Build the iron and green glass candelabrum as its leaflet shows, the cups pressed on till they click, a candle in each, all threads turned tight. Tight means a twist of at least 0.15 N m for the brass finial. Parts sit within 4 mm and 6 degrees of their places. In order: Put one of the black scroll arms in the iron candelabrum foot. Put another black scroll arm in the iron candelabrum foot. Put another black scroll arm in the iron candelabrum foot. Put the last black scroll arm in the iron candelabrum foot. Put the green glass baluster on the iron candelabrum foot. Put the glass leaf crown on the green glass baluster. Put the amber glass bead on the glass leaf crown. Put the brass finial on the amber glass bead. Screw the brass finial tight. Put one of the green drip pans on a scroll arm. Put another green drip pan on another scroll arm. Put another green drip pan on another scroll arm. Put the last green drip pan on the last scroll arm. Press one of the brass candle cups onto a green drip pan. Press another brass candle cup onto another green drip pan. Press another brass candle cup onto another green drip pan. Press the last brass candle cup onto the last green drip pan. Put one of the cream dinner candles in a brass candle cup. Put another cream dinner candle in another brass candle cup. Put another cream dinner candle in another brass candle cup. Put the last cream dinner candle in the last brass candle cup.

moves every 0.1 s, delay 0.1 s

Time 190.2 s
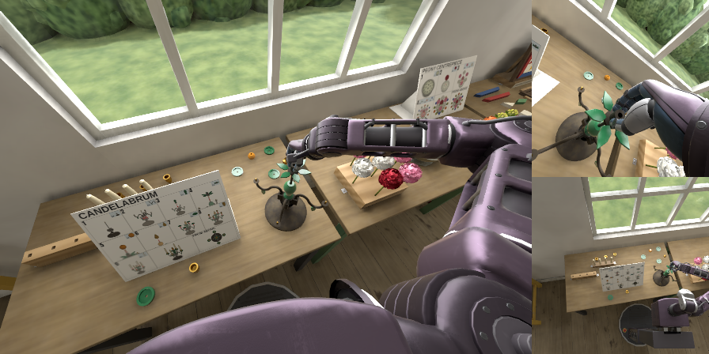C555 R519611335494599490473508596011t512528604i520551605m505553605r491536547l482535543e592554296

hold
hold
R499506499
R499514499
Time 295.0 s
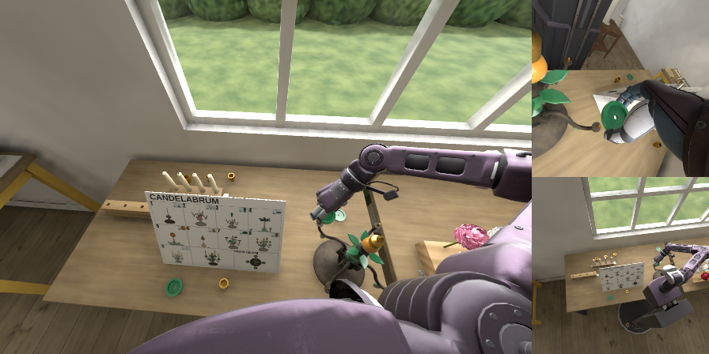C555 R541627304500600499411500454049t512509605i520570605m505571605r492536547l482535542e604554279

Rt501516498i499492499m500492499
hold
hold
hold
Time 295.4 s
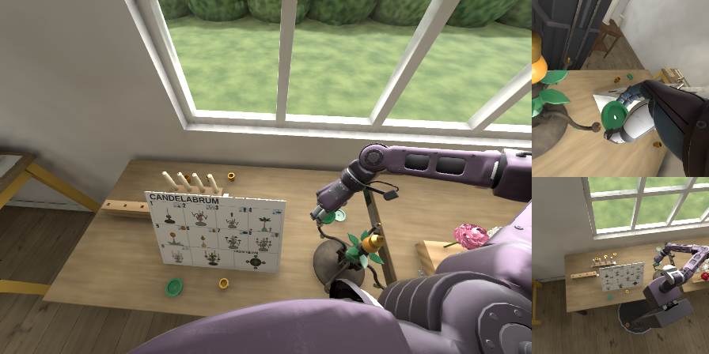C555 R541627304500600499411500454049t512509605i520570605m505571605r492536547l482535542e604554279

R499507501500500499500t501514499m501493499
R500516501499500499500
R500523502498500498500i500493500
R500526502t501515498m500493499
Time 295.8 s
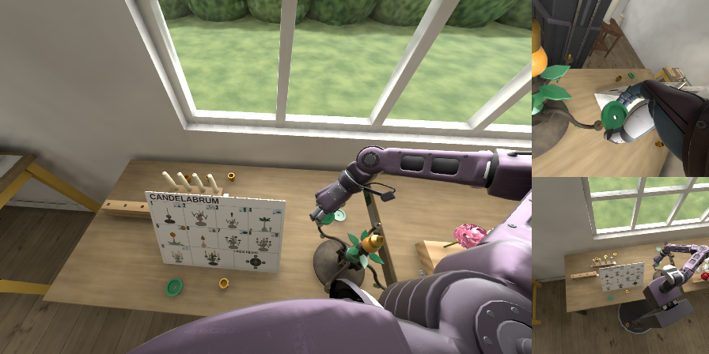C555 R542630305501600499411500454049t512509605i520570605m505571605r492536547l482535542e604554280

R500522502t501516498
R500516500i499492499m500492499
R500508499
hold
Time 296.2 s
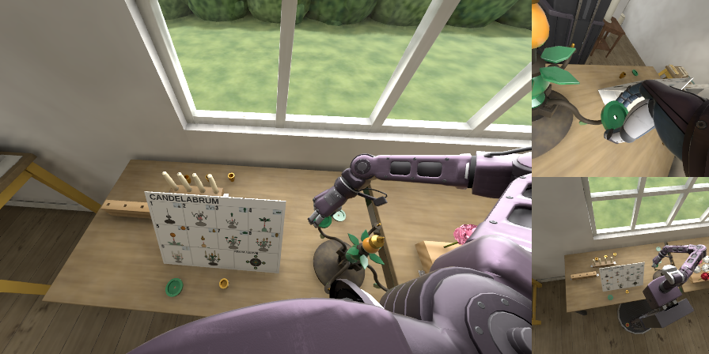C555 R542638305502600497411500454049t512509605i520570605m505571605r492536547l482535542e601557284

R499500499t501514499i499493500m500493499
hold
Rt501513499i499494500
R499501500t501515498i499493499
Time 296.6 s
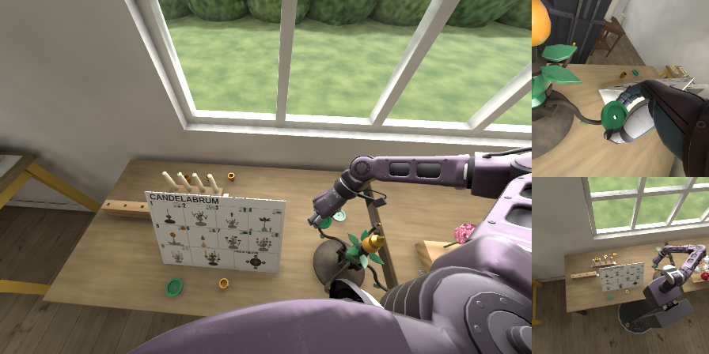C555 R542639305502600498411500454049t512509605i520570605m506571605r492536547l482535542e601558284

R499503499t502516498i499492499m500492499
R499504499
R499505499
R499505500t501514499i499493500m500493499
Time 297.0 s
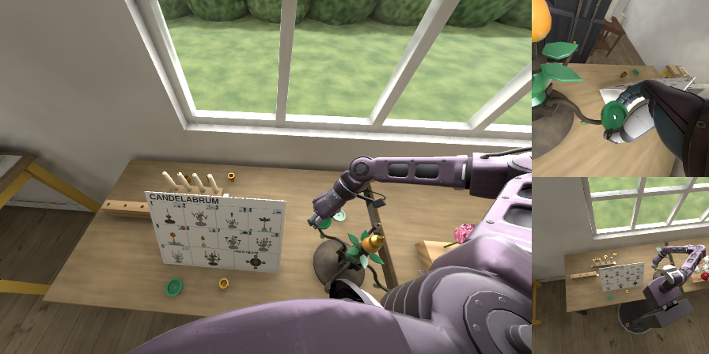C555 R542640305502600498411500454049t513509605i520570605m506571605r492536547l482535542e601558284

R499506500
R499505499
R500505499t500515498
R500505499t500516498i499492499
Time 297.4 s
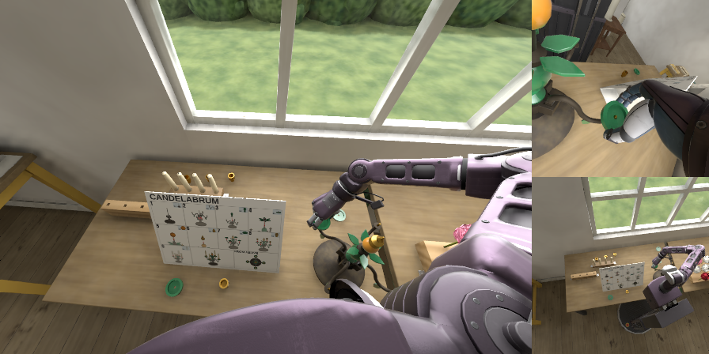C555 R542642305502600498411500454049t513509605i520570606m505571605r492536547l482535542e600559285

R499505499e496501505
R499506499
R499505500
R499504500t501514499i499493500
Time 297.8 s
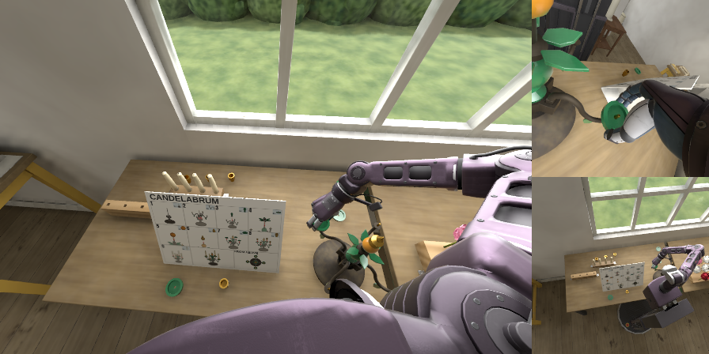C555 R542644305502600498411500454049t512509605i520570605m505571605r492536547l482535542e599559286

R499499499
hold
hold
R499500500
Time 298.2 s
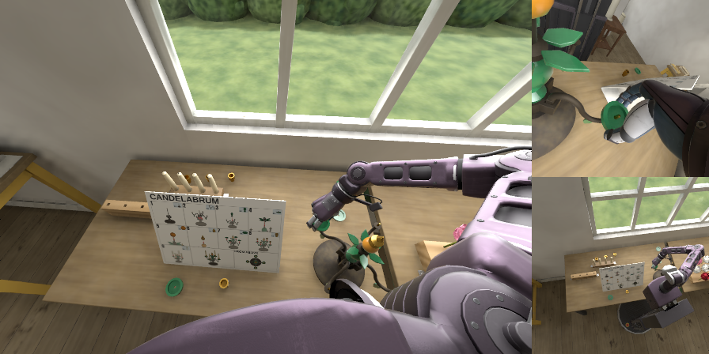C555 R542645305502600498411500454049t512509605i520570606m505570605r492536547l482535542e599559286

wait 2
Rt501510499i499496499m500496499
Rt500503500i500499500m500499500
Rt500499500i500501500m500501500
Rt500497500i500503500m500503500
Rt500495500i500505500m500505500
Rt500492500i500508500m500507500r500499501l500499501
Rt500494500i500506500m500505500r500498505l500498504
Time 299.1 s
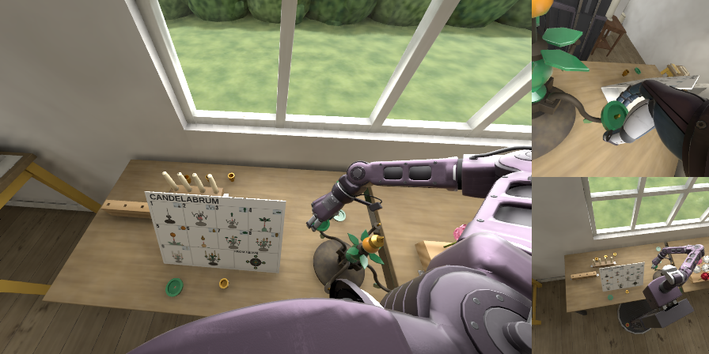C555 R542645305502600498411500454054t513506605i520572605m505573605r492536547l482535542e599559286

Rt500497500i500503500r500499504l501497504
R499498500r500499506l500499505
R499490500l500500503
R499483500r500500504l500500502
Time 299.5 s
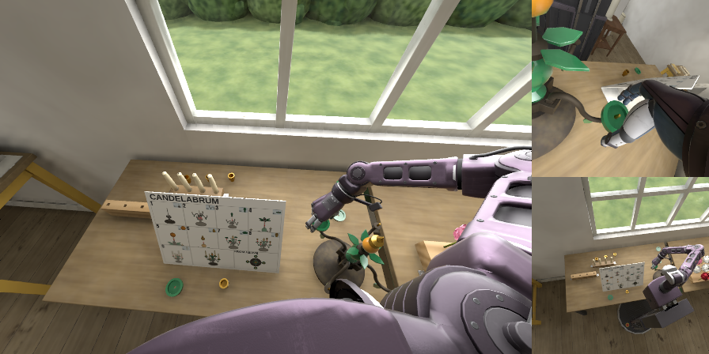C555 R542644305502600498411500454067t512500605i520579605m505579605r492534551l482533547e599559286

R499480499r500500502l500500501
R499484499l500500501
R499490499
hold
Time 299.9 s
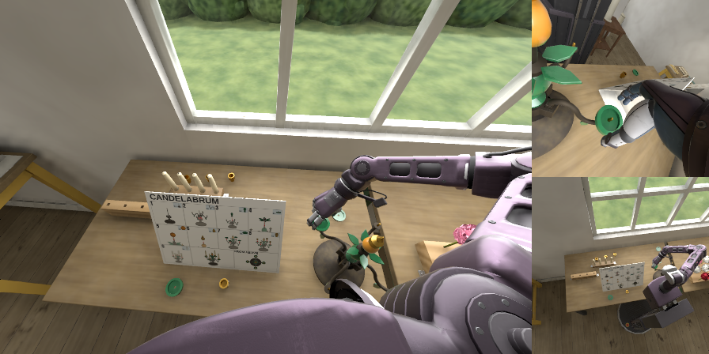C555 R542638305502600498411501454067t512500605i520579605m505579605r492534555l482533549e601557284

Rl501500501
hold
Rt500498500i500502500m500502500
R504497502t500497500i500503500m500503500
R511493507500502500500
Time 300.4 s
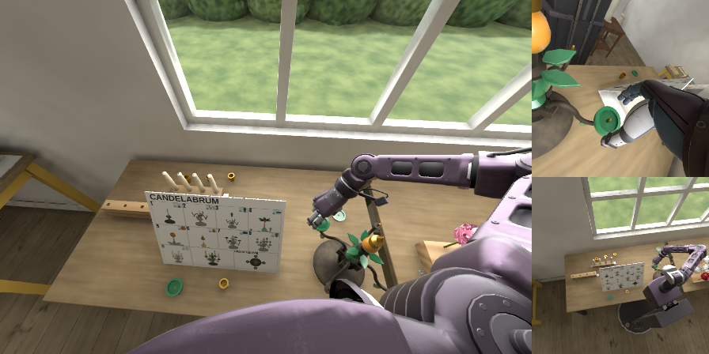C555 R542637305502600498411500454067t512499605i520579605m505579605r492534555l482533550e601557283

R525493515500506500500
R538497523500510500500
R547505528501513500500
R550512529502514500500
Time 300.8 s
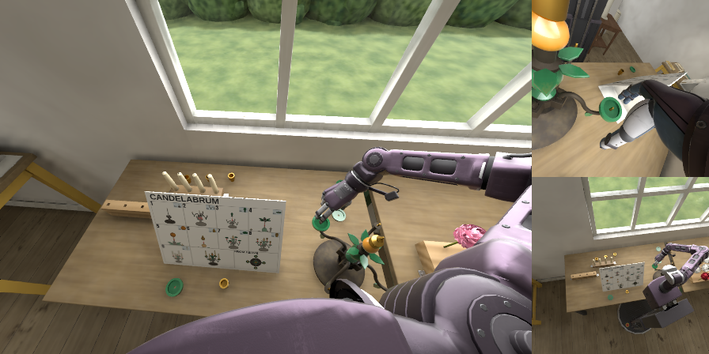C555 R551635310501600497408500460073t512497605i520582605m506582605r492534555l482533550e604556279

R543519525502513500500
R532524519501511500500e495506509
R518524512501507500500
R509521506501505499500
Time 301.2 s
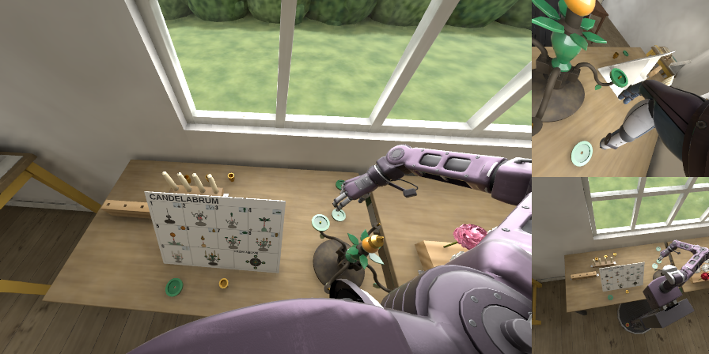C555 R567642320500600498403500476073t512497605i520582605m506582605r492534555l482533550e604558279

R503514501
hold
hold
hold
